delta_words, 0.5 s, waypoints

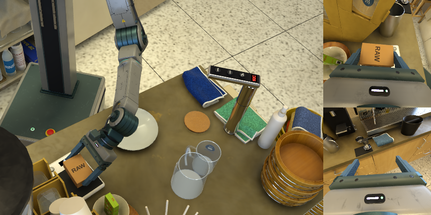R -704 1046 693, 27 50 -82, -95 2 -30, 110. L -111 1125 621, -61 66 -45, -59 0 80, 89. Camera 1214, 10 78 62, 99 -13 0

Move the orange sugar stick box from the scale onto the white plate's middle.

R right 0 tipaway 0 L right 116 down 4 away 160 ccw 9 close 1
